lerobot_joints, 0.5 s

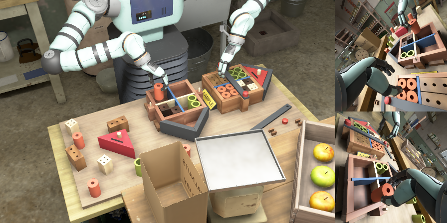R joints 58 59 -51 135 79 -86 69, 404 -99 159, 0 0 -100, 77 64 0, 29, tips 13 18 104, 20 60 105, 6 59 105. L joints 88 78 -86 122 95 -45 28, 456 162 179, 0 -1 -100, -63 78 0, 39, tips 13 -13 105, 20 -65 105, 5 -65 105. Torso joints 249. Base. Camera 1480 -457 1107, -68 25 -69, 38 93 -4
{"right_j1.pos": 58.2, "right_j2.pos": 59.4, "right_j3.pos": -51.0, "right_j4.pos": 134.6, "right_j5.pos": 78.5, "right_j6.pos": -85.8, "right_j7.pos": 69.3, "right_grip.pos": 36, "right_thumb_x.pos": 12.6, "right_thumb_y.pos": 17.8, "right_thumb_z.pos": 104.4, "right_index_x.pos": 20.4, "right_index_y.pos": 60.1, "right_index_z.pos": 105.1, "right_middle_x.pos": 5.7, "right_middle_y.pos": 59.0, "right_middle_z.pos": 104.9, "left_j1.pos": 88.3, "left_j2.pos": 78.4, "left_j3.pos": -85.5, "left_j4.pos": 122.0, "left_j5.pos": 94.8, "left_j6.pos": -44.5, "left_j7.pos": 28.1, "left_grip.pos": 49, "left_thumb_x.pos": 12.7, "left_thumb_y.pos": -13.0, "left_thumb_z.pos": 104.5, "left_index_x.pos": 20.3, "left_index_y.pos": -64.7, "left_index_z.pos": 105.5, "left_middle_x.pos": 5.2, "left_middle_y.pos": -65.2, "left_middle_z.pos": 105.2, "t1.pos": 248.7, "forward.pos": 0.0, "left.pos": 0.0, "turn_left.pos": 0.0}

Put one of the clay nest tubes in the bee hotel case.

{"right_j1.pos": 56.9, "right_j2.pos": 59.1, "right_j3.pos": -51.3, "right_j4.pos": 134.5, "right_j5.pos": 76.9, "right_j6.pos": -85.2, "right_j7.pos": 68.9, "right_grip.pos": 18, "right_thumb_x.pos": 13.6, "right_thumb_y.pos": 28.7, "right_thumb_z.pos": 102.6, "right_index_x.pos": 19.8, "right_index_y.pos": 54.7, "right_index_z.pos": 104.1, "right_middle_x.pos": 5.5, "right_middle_y.pos": 53.5, "right_middle_z.pos": 103.2, "left_j1.pos": 88.3, "left_j2.pos": 78.4, "left_j3.pos": -85.5, "left_j4.pos": 122.0, "left_j5.pos": 94.8, "left_j6.pos": -44.5, "left_j7.pos": 28.1, "left_grip.pos": 48, "left_thumb_x.pos": 12.4, "left_thumb_y.pos": -12.5, "left_thumb_z.pos": 104.5, "left_index_x.pos": 20.3, "left_index_y.pos": -64.4, "left_index_z.pos": 105.5, "left_middle_x.pos": 5.2, "left_middle_y.pos": -65.3, "left_middle_z.pos": 105.2, "t1.pos": 248.8, "forward.pos": 0.0, "left.pos": -0.1, "turn_left.pos": 0.0}
